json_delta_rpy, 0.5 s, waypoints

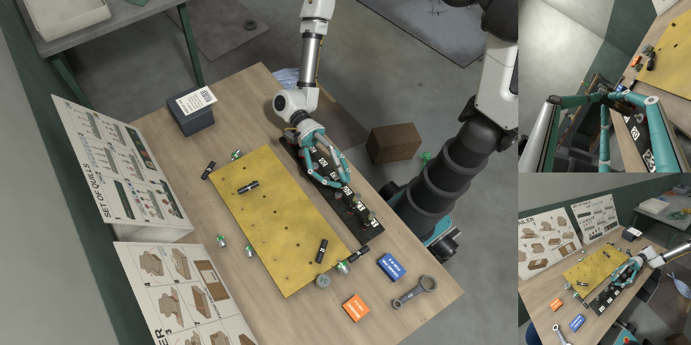R 357 -130 112, 13 99 -4, -2 -4 -100, 13, tips 0 -11 198, 11 7 199, -12 7 199. Base. Camera 765 130 946, -25 -43 -87, -82 57 -4

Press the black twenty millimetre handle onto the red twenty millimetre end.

{"arm": {"position": {"x": -1.1, "y": -0.5, "z": -7.3}, "rotation": {"roll": 0.2, "pitch": -0.9, "yaw": -0.3}, "grip": 0.00, "thumb": {"thumb_x": 0.0, "thumb_y": 8.1, "thumb_z": -2.6}, "index": {"index_x": -15.8, "index_y": -6.6, "index_z": -6.0}, "middle": {"middle_x": 16.8, "middle_y": -6.3, "middle_z": -6.8}}}
